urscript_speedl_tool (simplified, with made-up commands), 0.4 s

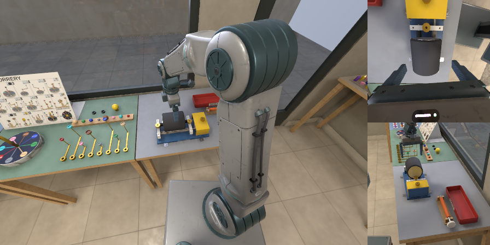R -51 493 467, 1 100 -1, 27 -1 -96, 110. Base. Camera 695, 0 79 62, 100 0 0

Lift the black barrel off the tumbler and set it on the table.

speedl(in_tool([-0.062, -0.021, 0.003, 0.01, 0.00, 0.24]), a=5)
rq_move(0)
set_base([0.000, 0.000, 0.000])
